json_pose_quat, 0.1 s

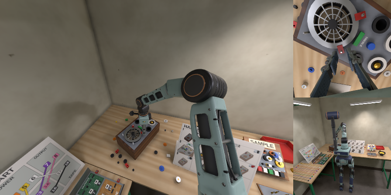R 446 314 949, 0 0 -100, 92 38 0, 28. Base. Head 17 35. Camera 5 160 1575, 79 23 -57, 29 -96 0
{"arm": {"position": [0.446, 0.314, 0.949], "rotation": [0.000, 0.556, 0.831, 0.002], "gripper": 0.028}, "base": [0.000, 0.000, 0.000], "head": [0.289, 0.603]}

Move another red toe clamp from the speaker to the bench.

{"arm": {"position": [0.445, 0.313, 0.940], "rotation": [0.001, 0.557, 0.830, 0.003]}}
